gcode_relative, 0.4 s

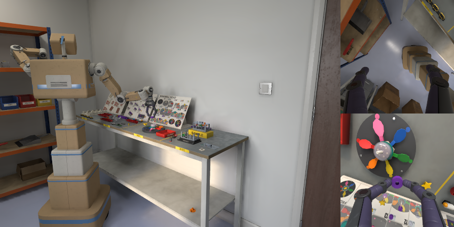R 107 -684 109, 3 -11 -99, 44 89 -9, 22, tips 0 -20 146, 0 19 146. L 335 350 381, 0 0 -100, 0 -100 0, 126, tips 0 75 146, 0 -74 147. Base. Camera -1812 -839 501, 98 0 -19, -1 -100 -1

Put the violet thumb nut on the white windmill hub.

T1 G91 G1 X-61.9 Y-14.0 Z-3.5 A6.0 B1.2 C19.0 S7.7
T2 G91 G1 X-0.1 Y-0.4 Z0.1
